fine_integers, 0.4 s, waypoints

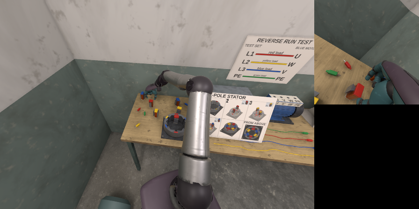R 700 0 103, 0 1 -100, 50 86 0, 30, tips 15 16 124, 15 78 126, 6 43 74, -10 40 66, -21 39 59. Camera 21 132 734, 67 -18 -72, -26 -97 0
70019,-24,10275,-8170,-30311,-72,2955,1513,1598,12447,1511,7766,12556,625,4340,7425,-970,3997,6556,-2102,3942,5939

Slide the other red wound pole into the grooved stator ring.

70034,8,8478,-8170,-30311,-69,2823,1517,1837,12448,1512,7524,12557,626,4341,7436,-972,3997,6569,-2079,3944,5943
